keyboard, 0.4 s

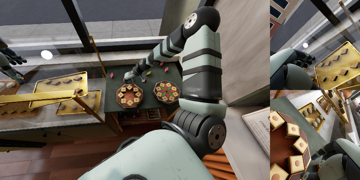R -37 563 406, 1 100 2, -100 0 4, 18, tips 13 18 104, 13 62 105, 5 36 62, -8 34 56. L -352 222 209, 0 100 0, 50 0 -87, 81, tips 13 10 103, 18 -89 104, 3 -89 105, -11 -90 102. Base. Head -30 58. Camera 615, 0 85 53, 100 0 0

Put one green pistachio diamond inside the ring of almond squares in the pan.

R> d21 f13 w61 e2 z3
